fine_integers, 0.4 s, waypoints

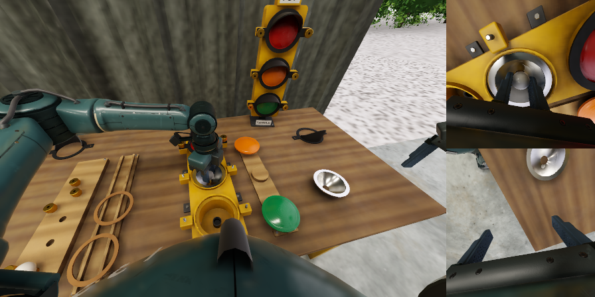R 319 -448 1021, -1 0 -100, 100 4 -1, 110. L 399 65 911, -1 0 -100, 93 -37 -1, 29. Base. Head 3 44. Camera 111 4 1306, 72 4 -69, 5 -100 0
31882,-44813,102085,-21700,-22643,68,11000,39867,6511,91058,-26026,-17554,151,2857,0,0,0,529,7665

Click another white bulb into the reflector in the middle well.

31906,-44812,102067,-21698,-22640,73,11000,39963,6595,89217,-26037,-17555,132,1906,-12,-4,0,525,7655
